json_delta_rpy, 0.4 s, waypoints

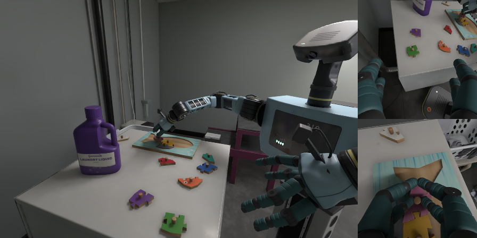R 413 -579 65, 37 -56 -74, -83 -56 0, 0, tips 19 -6 131, 19 7 131, -19 12 132, -19 -13 132. L 443 113 232, 34 -69 -64, -85 -52 10, 112, tips 19 66 131, 19 -66 131, -19 -66 131, -19 66 131. Base. Camera 711 276 464, -43 -84 -33, -89 45 2

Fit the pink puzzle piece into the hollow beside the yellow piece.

{"right": {"position": {"x": 0.0, "y": 1.7, "z": -1.0}, "rotation": {"roll": -0.4, "pitch": -0.2, "yaw": 0.5}, "thumb": {"thumb_x": 0.0, "thumb_y": 2.4, "thumb_z": -0.9}, "index": {"index_x": 0.0, "index_y": -3.5, "index_z": -1.3}, "middle": {"middle_x": 0.0, "middle_y": -6.2, "middle_z": -2.1}, "ring": {"ring_x": 0.0, "ring_y": 6.2, "ring_z": -2.1}}, "left": {"position": {"x": -0.2, "y": 0.1, "z": 0.1}, "rotation": {"roll": -0.1, "pitch": -0.1, "yaw": 0.0}}, "base": {"forward": 0.0, "left": -0.1, "turn_left": 0.0}}
